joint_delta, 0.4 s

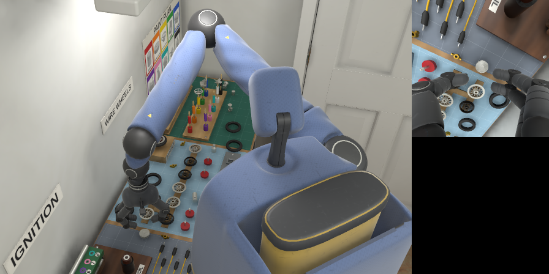R joints 114 -11 -99 123 -66 12 154, 371 243 44, 0 -1 -100, 34 94 -1, 44, tips 0 -34 159, 15 32 160, -15 32 160. Torso joints 559. Base. Camera -552 519 1249, 66 -36 -66, -47 -88 1

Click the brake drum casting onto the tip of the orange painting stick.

R478485482495506473503500t500499500i500500500m500499500
